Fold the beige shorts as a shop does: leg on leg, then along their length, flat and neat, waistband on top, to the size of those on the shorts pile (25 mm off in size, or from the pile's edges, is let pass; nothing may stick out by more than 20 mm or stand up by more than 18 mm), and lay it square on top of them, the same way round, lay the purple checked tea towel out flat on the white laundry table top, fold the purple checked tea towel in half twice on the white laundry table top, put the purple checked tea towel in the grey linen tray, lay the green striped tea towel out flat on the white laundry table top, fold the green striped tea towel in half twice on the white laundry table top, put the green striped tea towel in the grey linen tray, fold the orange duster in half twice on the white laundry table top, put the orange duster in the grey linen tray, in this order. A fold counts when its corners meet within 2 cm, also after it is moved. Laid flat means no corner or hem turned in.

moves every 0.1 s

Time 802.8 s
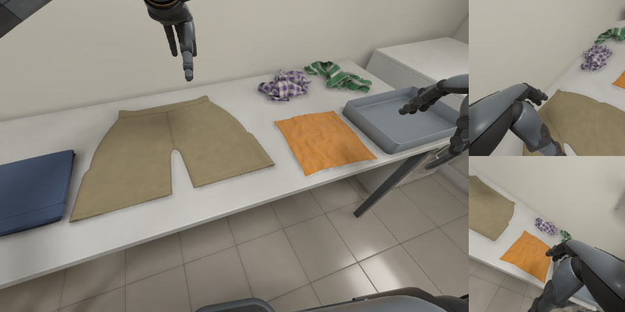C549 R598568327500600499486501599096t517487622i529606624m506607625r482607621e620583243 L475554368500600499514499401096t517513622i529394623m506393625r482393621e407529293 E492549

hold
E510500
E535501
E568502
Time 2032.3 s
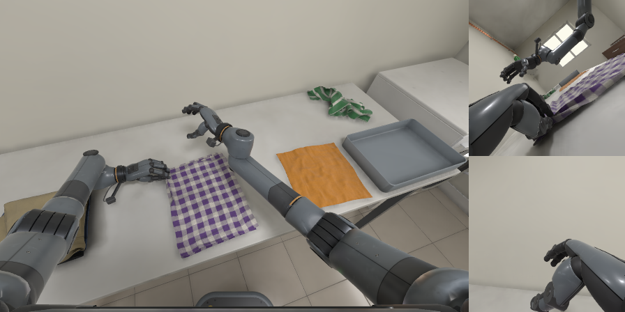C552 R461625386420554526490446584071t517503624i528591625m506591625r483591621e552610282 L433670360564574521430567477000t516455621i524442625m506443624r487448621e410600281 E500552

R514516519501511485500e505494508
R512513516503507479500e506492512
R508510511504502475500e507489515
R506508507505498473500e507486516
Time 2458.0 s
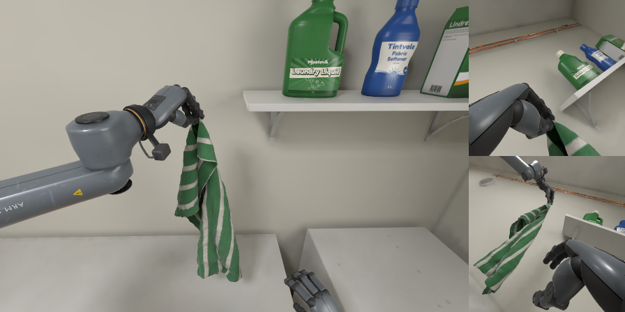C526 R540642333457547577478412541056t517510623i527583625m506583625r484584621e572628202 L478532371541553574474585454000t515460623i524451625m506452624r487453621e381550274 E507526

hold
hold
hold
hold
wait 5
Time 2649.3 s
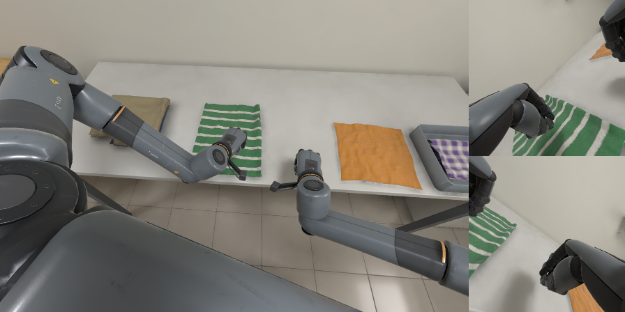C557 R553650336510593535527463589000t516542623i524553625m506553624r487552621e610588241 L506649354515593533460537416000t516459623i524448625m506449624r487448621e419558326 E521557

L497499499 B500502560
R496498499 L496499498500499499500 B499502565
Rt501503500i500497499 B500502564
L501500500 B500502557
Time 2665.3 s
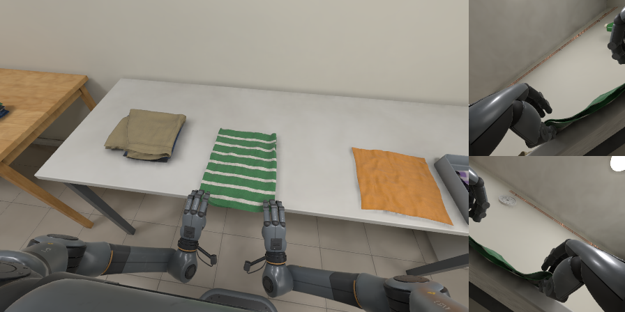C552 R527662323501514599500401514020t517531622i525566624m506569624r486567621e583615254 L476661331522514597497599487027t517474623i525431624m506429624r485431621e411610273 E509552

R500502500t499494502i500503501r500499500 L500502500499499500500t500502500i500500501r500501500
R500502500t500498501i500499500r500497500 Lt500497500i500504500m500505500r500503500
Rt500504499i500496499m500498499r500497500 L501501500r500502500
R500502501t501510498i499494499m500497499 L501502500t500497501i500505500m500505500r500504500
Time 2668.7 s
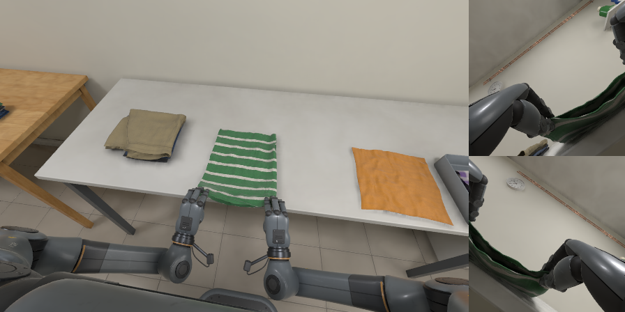C552 R527653323503539592501408539000t516538625i524553626m506554626r487547621e597608252 L476652332520539590491592462000t517463625i524447626m506448625r487453621e398600273 E509552

R501483503489500500500 L500483503490500502500
R500482504490500501500 L501483504489500502500e486480505
R500483505490500501500 L501483505489500503500
R501484506490500500500e512487503 L501484506490500503500
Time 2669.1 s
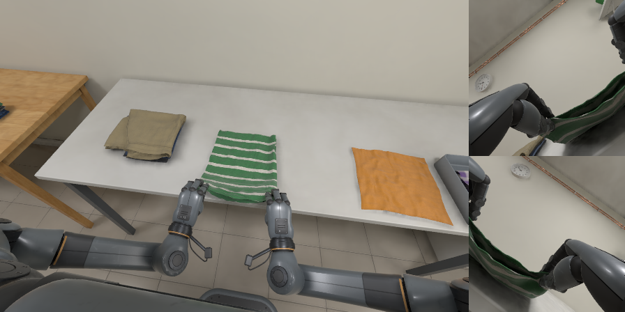C552 R528646325503554584501416554000t516537625i524552625m506554626r487547621e603603251 L476645333519554582488584447000t517463625i524447626m506448625r487453621e391591275 E509552

R501486506490500500500 L501486506491500502500
R500488505491500500500 L501488506492500501500
R500491504494500500500 L500491505494500501500
R500494503496500500500 L500494503496500501500
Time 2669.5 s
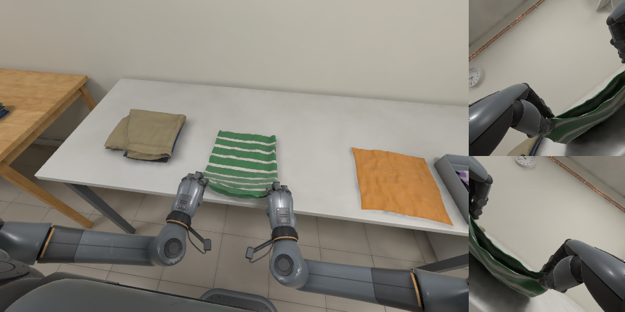C552 R528642327503564577501423564000t516537625i524552625m506554626r487547621e607598252 L477641335517563575486577438000t517463625i524447626m506448625r487453621e388586275 E509552

hold
L500499500
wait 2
L500500500
R501498501498500500500t502516495i499492497m500494497 L500498502498500500500t503474490i499516494m500508496
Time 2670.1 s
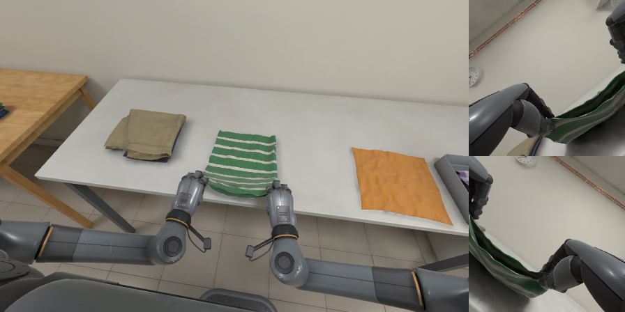C552 R528641327503564577501423564000t516537625i524552625m506554626r487547621e607598252 L477640335517564575486577438000t517463625i524447626m506448625r487453621e387585275 E509552

R501494504496500500500t502517495 L500494504496500501500
R502490507493500501500 L501489507493500502500
R502486508490500501500 L501486509490499502500
R502483509489500500500i499492497 L501483510489499503500
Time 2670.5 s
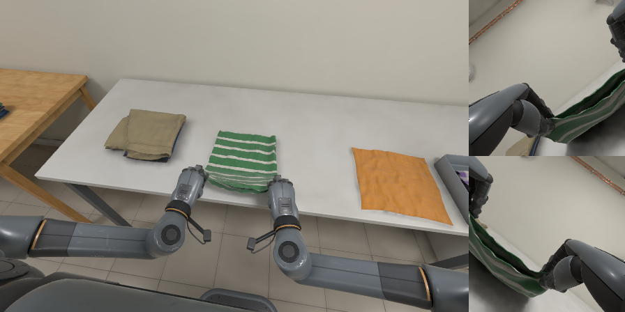C552 R529637330502572569502431572000t516537625i524552625m506553626r487547621e610595253 L477636338515572568484569430000t516463625i524448625m506448625r487453621e386581276 E509552

R502482509488500500500e507487508 L501482510489500503500
R502481509488500501500 L500482510488500502500
R502482508488500500500 L500482510488500502500
R502482508489500500500 L501482508489500503500e498480509
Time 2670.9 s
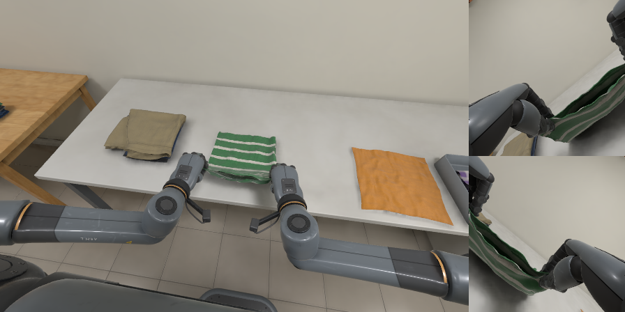C552 R530630333502584555502445584000t516537625i524552625m506553626r487547621e613589256 L477629342513583554482555419000t516463625i524448625m506448625r487453621e383572278 E509552

R502481507489500501500 L501481507489499503500
R501481505488501501500 L500481506488499503500
R501482504488501500500 L500482505488500503500
R500482503488500500500e501485513 L500482504488500502500
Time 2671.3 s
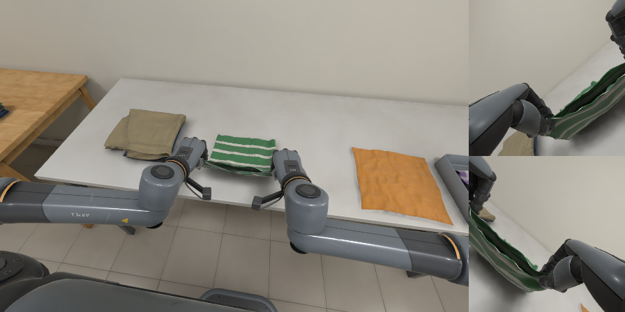C552 R530622335501592539503461592000t516537625i524552625m506553625r487547621e614584260 L477621344508592538480539410000t516463625i524448625m506448625r487453621e383563282 E509552

R500481503488500500500e501483514 L500481503488499502500e500486505
R500483502489500500500t502519494i499491497 L505484500490500503500e501515498
R500487500492500500500t502518495i499492497 L505488499492501503500e505552486
R500489500494500500500 L497490500493499502500e508561479
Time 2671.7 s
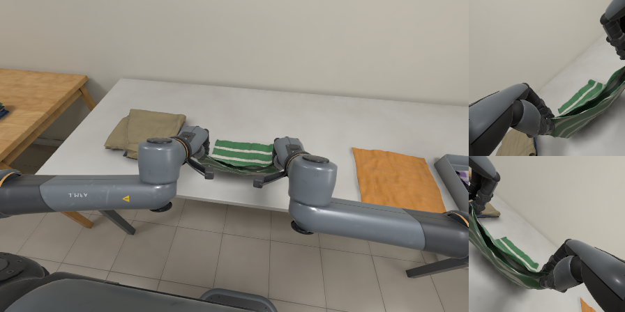C552 R530615335500597524503476597000t516537625i524552625m506553625r487547621e614579265 L479614344505597523477524406000t516463625i524448625m506448625r487453621e384570281 E509552

R500490500494500500500t502517495 L493490501494498501500e511546484
R500488500492500500500 L497487501493499502500e514532497
R500484501490500500500t502518495i499491497 L500484501491500503500e515518509
R500482501488500500500 L501482501489500503500
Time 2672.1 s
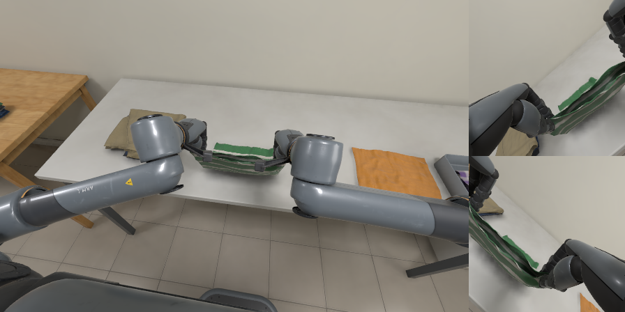C552 R530610335500599512503488599000t516537625i524552625m506553625r487547621e614575269 L477609344503599512478512403000t516463625i524448625m506448626r487453621e389585278 E509552

R500480500488500500500t502519494m500494498 L500480501488499503500
R500480499488500501500t502517495 L500479500488499502500t503473490
R499479498488500501500 L500479499488500502500
R499479498488500500500 L500480498489500503500
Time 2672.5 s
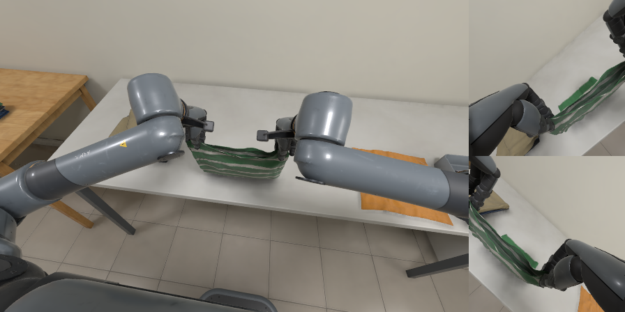C552 R530601334499600494503506600000t516538625i524552626m506553626r487547621e612569274 L477600343499600493478493403000t516462625i524448626m506447626r487453621e394583288 E509552

R500479498488500500500 L500479498489500503500
R500478496488500500500 L500477496488500502500i499516493e507482520
R499475494488500500500 L499475494489500502500e502470519
R498473491489500500500e494484512 L498472491489500503500e497463516
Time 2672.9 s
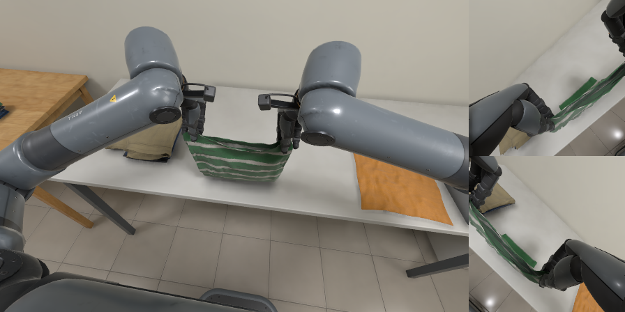C552 R530593332499598478503522597000t516538625i524552626m506553626r487547621e609564280 L477592341495598478479478405000t516462625i524447626m506447626r487453621e396575296 E509552

R498473488489500500500e497475509 L498472488489500502500e496461512
R498475486489500500500e500469506 L499475486489500502500e496465508
R498481484489500500500t502519494i499489496e500471503 L498482485489500502500e498472505
R498491484490500500500t502517495i499491497e501477499 L498491485490500502500e498478502
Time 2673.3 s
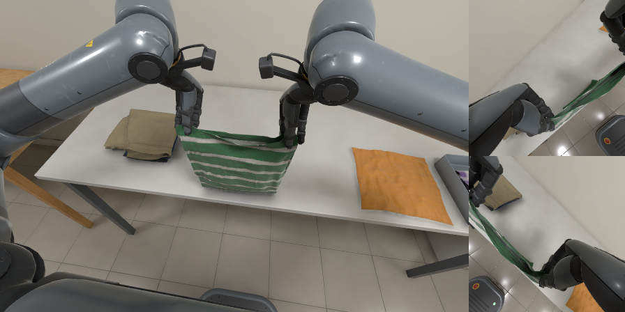C552 R529581325499592460503540592000t516538625i524552626m506553626r487547621e608552283 L476580334491592461480460411000t516462625i524447626m506447626r487453621e395560300 E509552

R497500485491500501500t503519494i499489496e503483499 L498499485492500502500e495483498
R498504487493500501500t502517495i499491497e502490498 L498504487494500501500e495487496
R499506490495500500500e501497498 L499506490495500501500e495491496
R499504494 L499505493e497493497
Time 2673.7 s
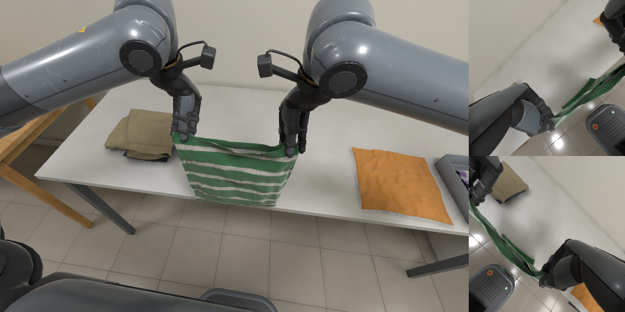C552 R528581320498587451503549587000t516538625i524552626m506553626r487547621e609547282 L475580329489588453481452415000t516462625i524447626m506447626r487453621e394553299 E509552

R499502498499500500500 L499502497499500500500
hold
R500500500
hold
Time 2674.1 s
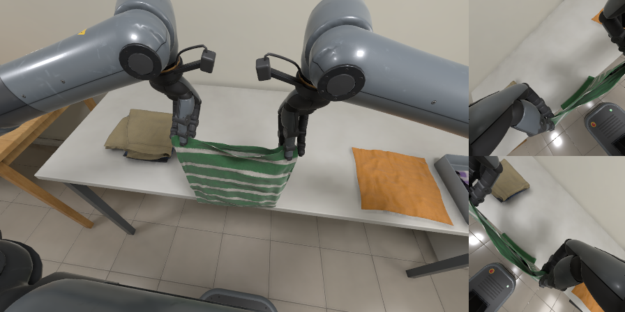C552 R527582319498586450503550586000t516537625i524552626m506553626r487547621e609548282 L475581327489587451481450415000t516462625i524447626m506447626r487453621e393553298 E509552

hold
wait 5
R500495498 L500494499
R500489497 L500489498e499489500
R500484496e500486499 L500484496e498480498
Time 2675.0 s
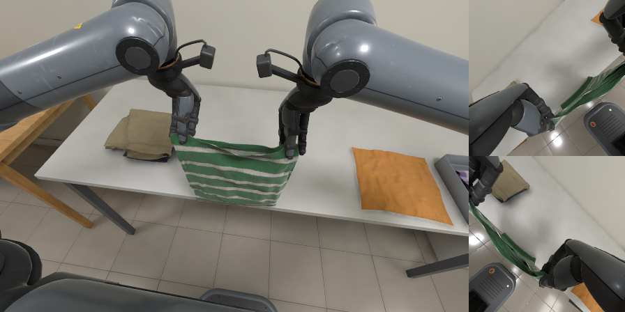C552 R527580318498587450503550586000t516537625i524552626m506553626r487547621e609547282 L475579327489587451481450416000t516462625i524447626m506447626r487453621e393551298 E509552

R499482495e501478497 L500482495499500500500e497477497
R499483495499500500500e500482498 L500484495e499481498
R499487496 L499487496e499489498
R499490498 L499490498499500500500e500493499
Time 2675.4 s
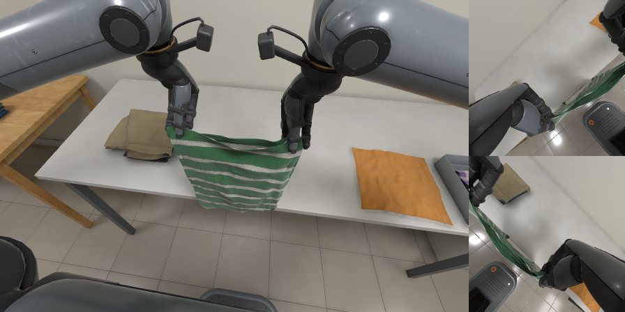C552 R527573317499586449503551586000t516537625i524552626m506553626r487547621e609540282 L475572325489586451481449416000t516462625i524447626m506447626r487453621e392543298 E509552

R500493498 L500493499
R500496498499500500500 L500496499
R500499499
R500503500 L500503499
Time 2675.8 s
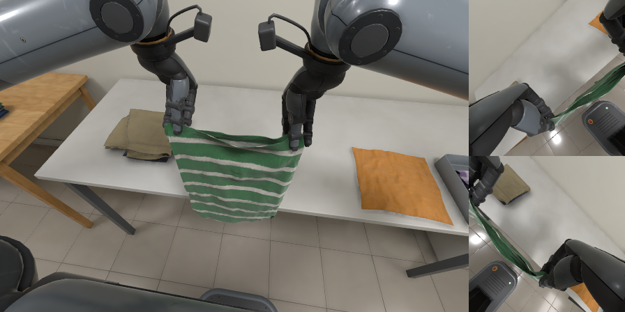C552 R527571316498586449503551586000t516537625i524552626m506553626r487547621e609539282 L474570325489586450481449416000t516462625i524447626m506447626r487453621e392542297 E509552

R500507500 L500507500
R500510500 L500510500
R500512500 L500511500
R500510500 L500510500
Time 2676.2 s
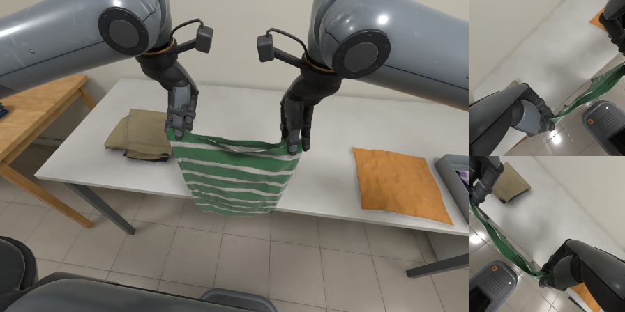C552 R527575316499586448503552586000t516537625i524552626m506553626r487547621e609541282 L474574324489586450481448416000t516462625i524447626m506447626r487453621e392543297 E509552

R500507500 L500508499
R500504499
L500501500
hold
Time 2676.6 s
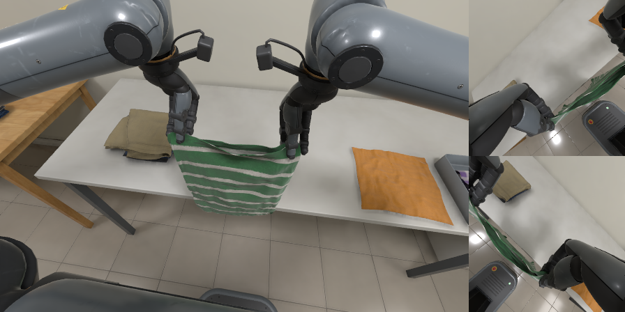C552 R527577316499586449503551586000t516537625i524552625m506553626r487547621e609542282 L474576324489586450481449416000t516462625i524447626m506447626r487453621e391544297 E509552

hold
hold
hold
hold
